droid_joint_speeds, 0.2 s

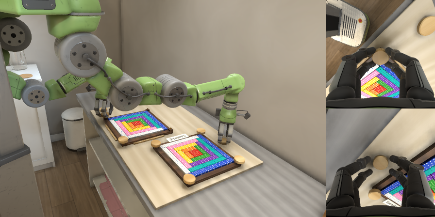R joints 23 42 28 24 142 115 -85, 624 -431 40, 0 0 -100, -91 -41 0, 41, tips 18 -29 146, 18 28 147, -18 29 147, -18 -29 147. L joints -15 -38 81 70 120 148 -22, 402 111 59, 0 0 -100, 92 39 0, 20, tips 19 17 146, 18 -19 146, -18 -18 145, -18 17 145. Torso joints 673. Base. Camera -284 -739 594, 74 53 -42, 60 -80 5

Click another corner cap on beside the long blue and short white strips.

[0.00, 0.00, 0.00, 0.00, 0.00, 0.00, 0.00, 0.67, 0.000, 0.000, 0.000, 0.000, 0.000, 0.000, 0.000, 0.000, 0.000, 0.000, 0.000, 0.000, -0.02, 0.03, -0.13, 0.09, 0.05, -0.12, 0.06, 0.96, 0.000, 0.000, 0.000, 0.000, 0.000, 0.000, 0.000, 0.000, 0.000, 0.000, 0.000, 0.000, 0.000, 0.000, 0.000, 0.00]
